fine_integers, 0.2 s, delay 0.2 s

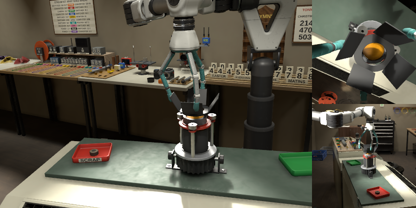R 545 -352 1095, 0 0 -100, 14 99 0, 125, tips 0 -42 199, 73 42 199, -71 40 199. Base. Camera 1385 -335 1364, -94 -12 -32, -11 99 -5
54489,-35214,109495,-2254,-31333,-27,12540,0,-4171,19870,7254,4150,19925,-7146,4026,19921,0,0,0

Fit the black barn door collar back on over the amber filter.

54451,-35109,107903,-2256,-31337,-39,11055,0,-3255,19763,4978,3373,20237,-4931,3268,20234,-1,-8,3
